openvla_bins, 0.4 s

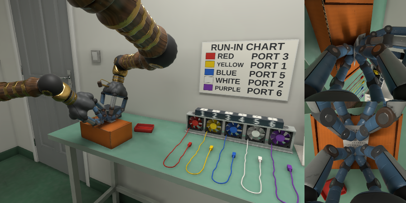R -213 77 932, -20 98 -7, -20 2 98, 6, tips 0 -14 179, 14 -1 179, 1 12 178, -12 -2 178. L -249 82 883, 43 50 75, -30 -70 64, 9, tips 0 14 179, 13 -1 179, 0 -14 180, -14 0 179. Base. Camera 416, 0 -97 -25

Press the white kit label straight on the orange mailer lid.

128 128 128 128 128 128 16 128 128 128 128 128 128 127 130 128 127 129 128 126 129 125 128 128 128 13 128 128 128 128 128 128 128 128 128 128 128 128 128 128 128
